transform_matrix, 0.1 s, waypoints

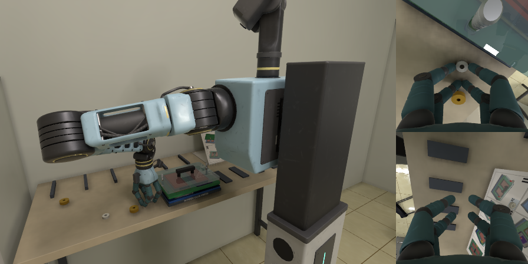R 358 -182 923, 0 0 -100, 100 5 0, 22, tips 18 -19 131, 19 19 131, -19 19 131, -19 -19 131. L 329 276 815, 0 0 -100, -92 -38 0, 20, tips 19 18 131, 19 -18 131, -19 -8 131, -19 7 131. Base. Camera -348 529 1267, 78 -56 -27, -59 -81 -1
right matrix: -0.048 0.999 0.002 0.358 0.999 0.048 0.000 -0.182 0.000 0.002 -1.000 0.923; gripper: 0.022; thumb: 0.018 -0.019 0.131; index: 0.019 0.019 0.131; middle: -0.019 0.019 0.131; ring: -0.019 -0.019 0.131
left matrix: 0.384 -0.923 0.000 0.329 -0.923 -0.384 0.002 0.276 -0.002 -0.001 -1.000 0.815; gripper: 0.020; thumb: 0.019 0.018 0.131; index: 0.019 -0.018 0.131; middle: -0.019 -0.008 0.131; ring: -0.019 0.007 0.131
base: 0.000 0.000 0.000

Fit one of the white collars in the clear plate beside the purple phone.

right matrix: -0.036 0.999 0.009 0.358 0.999 0.036 0.003 -0.181 0.002 0.009 -1.000 0.923; thumb: 0.018 -0.019 0.132; index: 0.019 0.019 0.132; ring: -0.019 -0.019 0.132
left matrix: 0.384 -0.923 0.001 0.330 -0.923 -0.384 0.000 0.276 0.001 -0.001 -1.000 0.813; gripper: 0.002; thumb: 0.019 0.014 0.130; index: 0.019 -0.012 0.129; middle: -0.019 -0.002 0.129; ring: -0.019 0.000 0.128
